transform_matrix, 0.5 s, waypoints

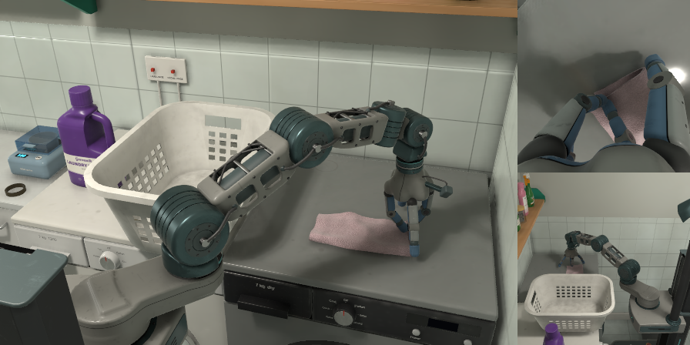R 577 -488 30, 2 -8 -100, -23 97 -9, 0, tips 0 -5 158, 97 0 156, 0 8 160, -99 0 155. Camera -529 -492 811, 81 28 -51, 31 -95 -3
matrix: -0.974 -0.225 0.023 0.577 -0.227 0.970 -0.083 -0.488 -0.003 -0.086 -0.996 0.030; gripper: 0.000; thumb: 0.000 -0.005 0.158; index: 0.097 0.000 0.156; middle: 0.000 0.008 0.160; ring: -0.099 0.000 0.155

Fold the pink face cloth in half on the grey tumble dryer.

matrix: -0.983 -0.180 0.041 0.583 -0.183 0.982 -0.054 -0.486 -0.031 -0.060 -0.998 0.038; thumb: 0.000 -0.015 0.157; index: 0.115 0.000 0.145; middle: 0.000 0.015 0.156; ring: -0.114 0.000 0.146
